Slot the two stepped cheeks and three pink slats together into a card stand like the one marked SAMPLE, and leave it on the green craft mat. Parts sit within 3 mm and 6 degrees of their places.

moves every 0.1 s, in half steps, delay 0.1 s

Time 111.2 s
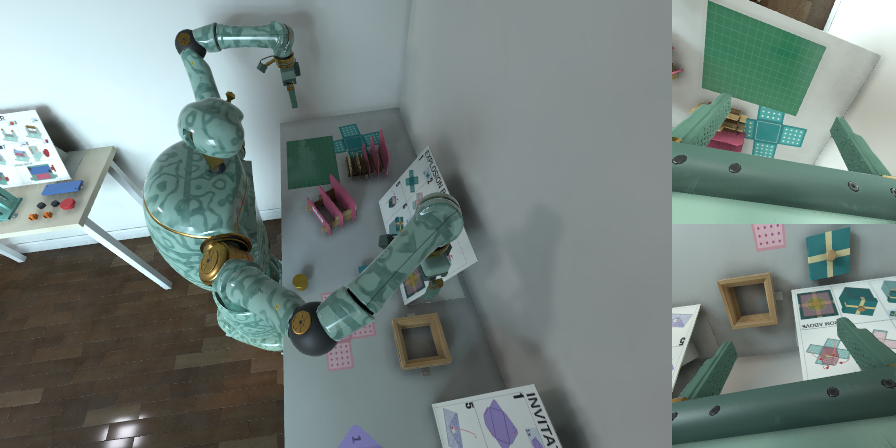C555 R537666325500600500477500597110e483638285 L446670508500600499477501597110e374614503

hold
R498500499 B500498494
L498500499 B500493480
B500487462
L500496494 B500481447
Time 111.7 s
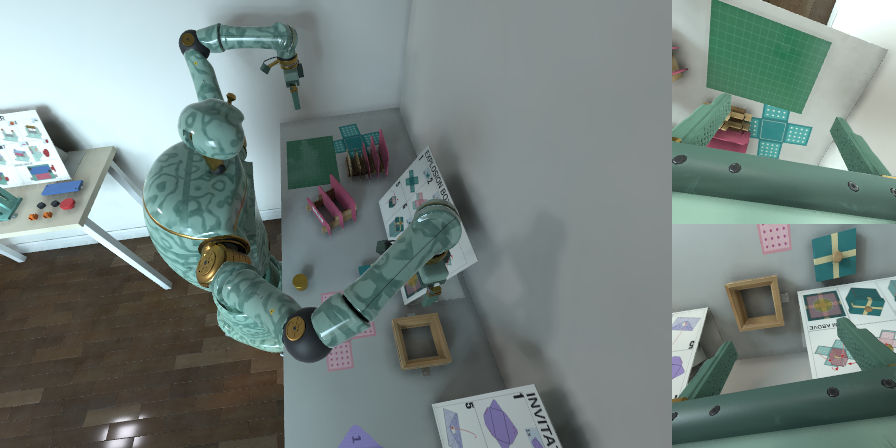C555 R534666314500600500482500598110e478638277 L454670503500600499483501599110e381614501

B499478439
B499477438
B500480444
B500485457
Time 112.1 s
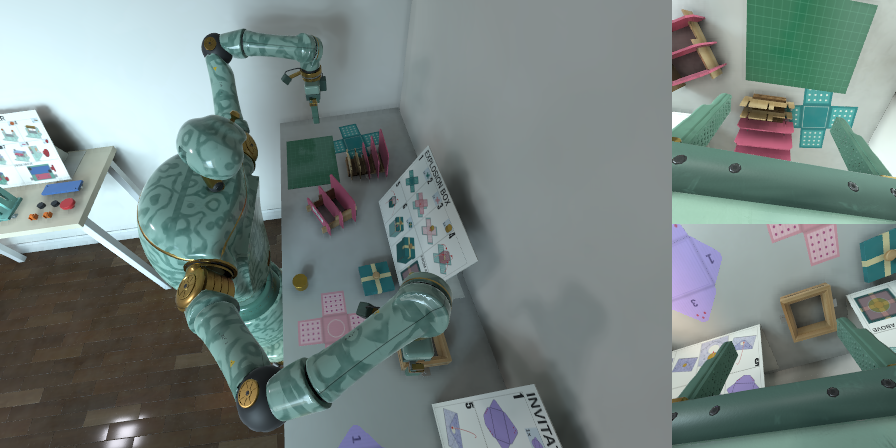C555 R522666279500600500499500600110e460638253 L475669479500600499500501600110e403614491

R501498504 B500492476
hold
hold
hold
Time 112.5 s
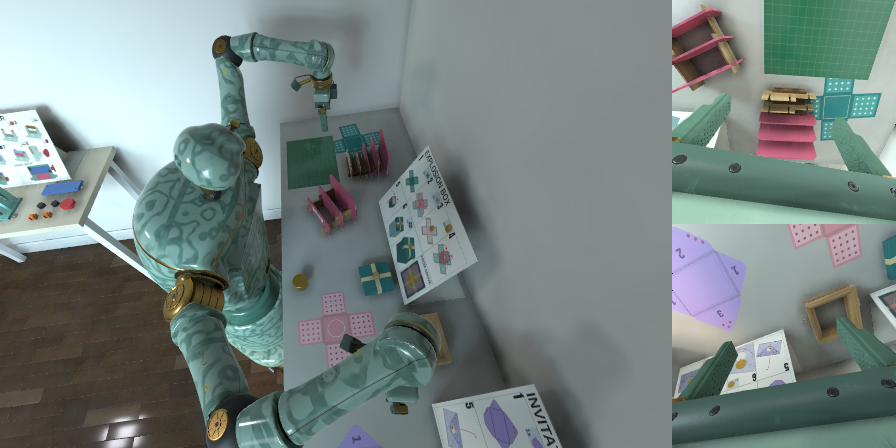C555 R518666272500600500503500600110e455638248 L479670474500600499504501600110e408614488

hold
hold
hold
hold
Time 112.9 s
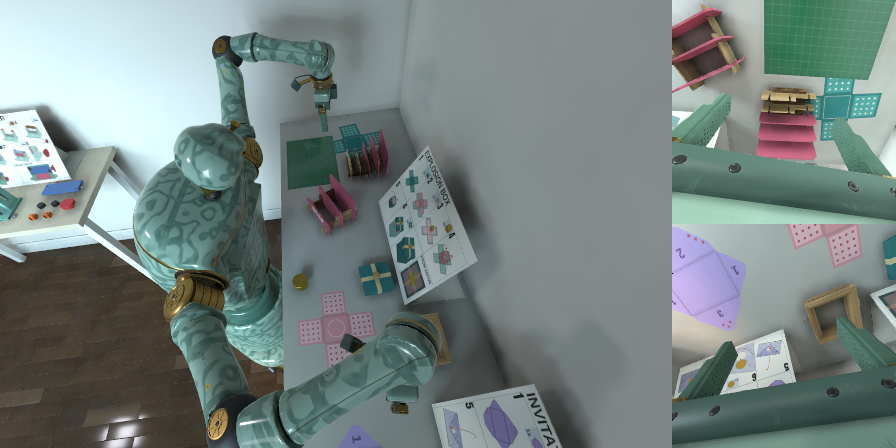C555 R518666272500600500503500600110e455638248 L479670474500600499504501600110e408614488

hold
hold
L499500502
L497504509498502499500
L493512521497506497500
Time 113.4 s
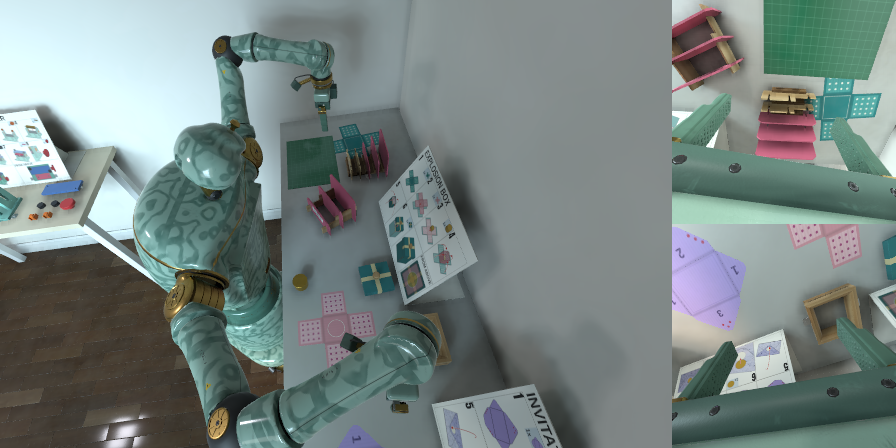C555 R518666272500600500503500600110e455638248 L479670474500600499505501600110e408614488

L489522534495512496500
L487534544493518496500
L486546548493524496500
L489560547491530495500
